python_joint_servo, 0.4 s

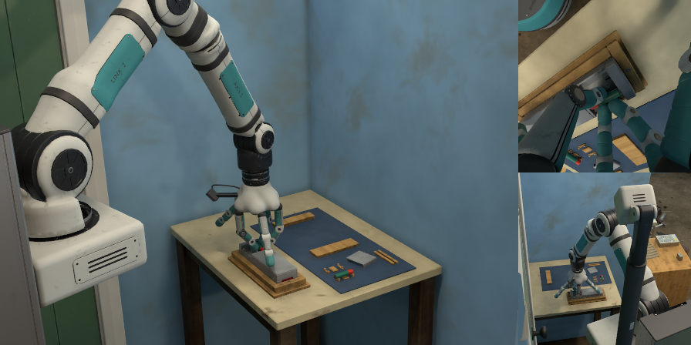R joints -7 45 104 0 31 20, 574 68 45, 0 0 -100, 97 -23 0, 7, tips 0 -10 147, 116 -38 126, 7 11 144, -7 10 144, -109 -36 133. Torso joints 740. Camera -486 -1097 828, 63 69 -36, 72 -69 -4
arm.servo_j([-0.130, 0.784, 1.823, 0.001, 0.532, 0.357])
arm.gripper.move(0.007)
arm.move_thumb(0.000, -0.010, 0.147)
arm.move_index(0.116, -0.038, 0.126)
arm.move_middle(0.007, 0.011, 0.144)
arm.move_ring(-0.007, 0.010, 0.144)
arm.move_little(-0.109, -0.036, 0.133)
torso.move(0.740)

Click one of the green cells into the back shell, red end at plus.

arm.gripper.move(0.011)
arm.move_thumb(0.000, -0.012, 0.147)
arm.move_index(0.115, -0.038, 0.127)
arm.move_middle(0.007, 0.012, 0.144)
arm.move_ring(-0.008, 0.011, 0.144)
arm.move_little(-0.108, -0.036, 0.134)
